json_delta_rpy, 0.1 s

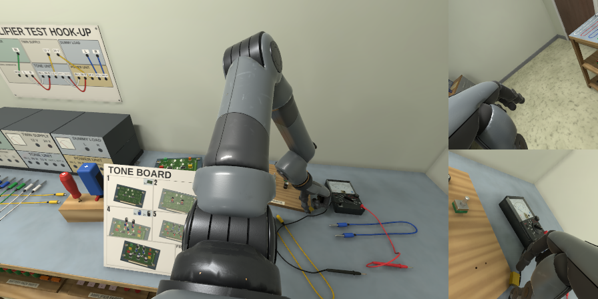R -198 -571 32, -11 20 -97, -95 -30 5, 13, tips 16 26 124, 25 67 125, 6 44 74, -13 40 66. L 556 242 384, 0 0 -100, -100 0 0, 96, tips 17 13 122, 29 -106 123, 6 -107 125, -18 -107 121. Base. Head -83 35. Camera 61 -87 607, 10 -81 -58, -99 -12 0

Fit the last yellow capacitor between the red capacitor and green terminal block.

{"right": {"position": {"x": 0.3, "y": -0.5, "z": -0.4}, "rotation": {"roll": 1.7, "pitch": 1.3, "yaw": 0.4}}}
